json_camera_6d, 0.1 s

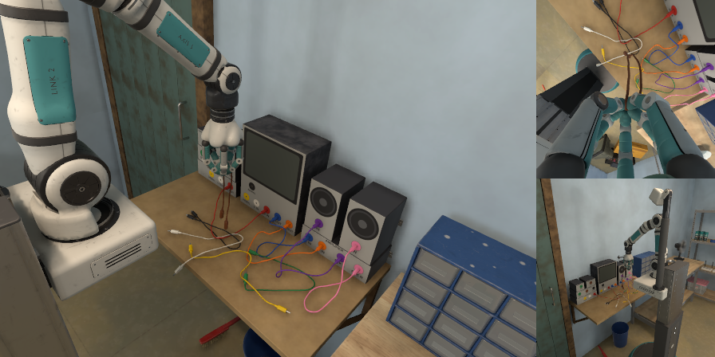R -122 -23 937, -6 84 54, 71 42 -56, 3, tips 0 -10 144, 10 -4 143, 6 8 144, -5 7 143, -9 -4 143. Base. Camera 853, 7 -83 -55
{"arm": {"position": [-0.122, -0.023, 0.937], "rotation": [0.698, -0.349, 0.626, 0.713, 0.418, -0.563], "gripper": 0.003, "thumb": [0.000, -0.010, 0.144], "index": [0.010, -0.004, 0.143], "middle": [0.006, 0.008, 0.144], "ring": [-0.005, 0.007, 0.143], "little": [-0.009, -0.004, 0.143]}, "base": [0.000, 0.000, 0.000]}

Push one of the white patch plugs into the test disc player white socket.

{"arm": {"position": [-0.123, -0.024, 0.938], "rotation": [0.698, -0.349, 0.626, 0.713, 0.421, -0.560], "gripper": 0.000, "thumb": [0.000, -0.003, 0.140], "index": [-0.002, 0.001, 0.136], "middle": [-0.002, -0.002, 0.136], "ring": [0.002, -0.003, 0.136], "little": [0.002, 0.001, 0.136]}, "base": [0.000, 0.000, 0.000]}
